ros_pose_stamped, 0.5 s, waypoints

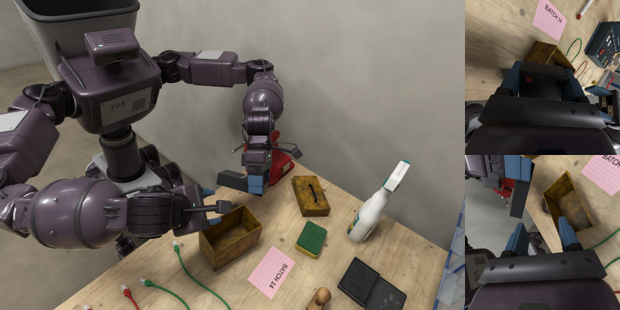R 787 -114 200, 2 79 -62, 76 -41 -50, 54. L 807 58 158, 45 -39 -81, 25 -81 53, 66. Camera 1049 -362 683, -48 58 -66, 73 68 7
right_pose: {position: {x: 0.7869, y: -0.1140, z: 0.1995}, orientation: {x: -0.818, y: -0.376, z: -0.190, w: 0.393}}
right_gripper: {position: 0.0540}
left_pose: {position: {x: 0.8074, y: 0.0576, z: 0.1577}, orientation: {x: 0.932, y: 0.184, z: 0.192, w: 0.245}}
left_gripper: {position: 0.0659}

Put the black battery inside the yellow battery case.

right_pose: {position: {x: 0.7815, y: -0.0739, z: 0.2663}, orientation: {x: -0.883, y: -0.275, z: -0.016, w: 0.380}}
left_pose: {position: {x: 0.8074, y: 0.0247, z: 0.2087}, orientation: {x: 0.850, y: 0.336, z: 0.223, w: 0.340}}
left_gripper: {position: 0.0559}
